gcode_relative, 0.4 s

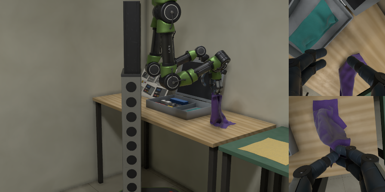R 402 -38 235, 11 9 -99, 49 -87 -3, 0, tips 0 -6 144, 12 6 146, -12 4 145. L 412 242 231, 0 0 -100, 97 -25 0, 36, tips 0 27 145, 12 -26 147, -12 -27 147. Base. Camera -64 -2204 712, 1 97 -23, 100 -1 0

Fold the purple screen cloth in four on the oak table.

T1 G91 G1 X-50.7 Y-22.9 Z-54.6 A-3.2 B4.1 C4.5 S0.0
T2 G91 G1 X29.5 Y-58.2 Z-19.1 A0.1 B0.1 C-10.7 S36.1
